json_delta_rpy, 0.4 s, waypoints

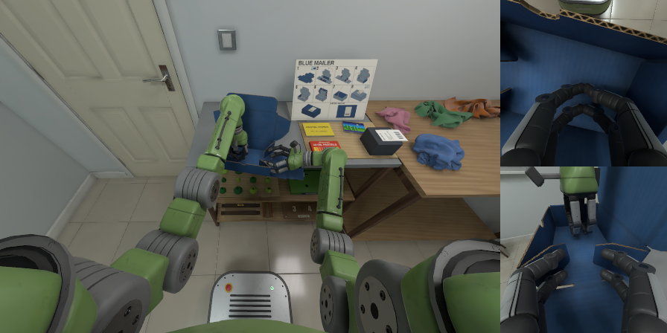R 586 -81 897, 31 87 -38, 94 -33 1, 53, tips 19 -35 147, 18 34 147, -18 35 147, -18 -35 147. L 623 57 876, -1 -5 -100, -3 100 -5, 0, tips 18 5 144, 18 -4 145, -18 -5 145, -18 4 144. Base. Camera 103 0 1459, 62 1 -79, 1 -100 0

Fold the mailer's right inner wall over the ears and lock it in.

{"right": {"position": {"x": -16.6, "y": -94.4, "z": 9.5}, "rotation": {"roll": 0.2, "pitch": -0.1, "yaw": 5.9}, "grip": 0.43, "thumb": {"thumb_x": -1.0, "thumb_y": 0.0, "thumb_z": -1.0}, "index": {"index_x": 0.0, "index_y": 1.1, "index_z": 0.0}, "middle": {"middle_x": 0.0, "middle_y": 0.2, "middle_z": 0.0}, "ring": {"ring_x": 0.0, "ring_y": -0.3, "ring_z": 0.0}}, "left": {"position": {"x": -1.6, "y": 0.4, "z": -16.5}, "rotation": {"roll": 0.2, "pitch": 1.2, "yaw": 0.3}, "thumb": {"thumb_x": -0.2, "thumb_y": -21.0, "thumb_z": -12.4}, "index": {"index_x": 0.0, "index_y": 32.0, "index_z": -21.3}, "middle": {"middle_x": 0.0, "middle_y": 31.9, "middle_z": -19.9}, "ring": {"ring_x": 0.0, "ring_y": -29.9, "ring_z": -19.0}}, "base": {"forward": 0.0, "left": -0.2, "turn_left": 0.0}}
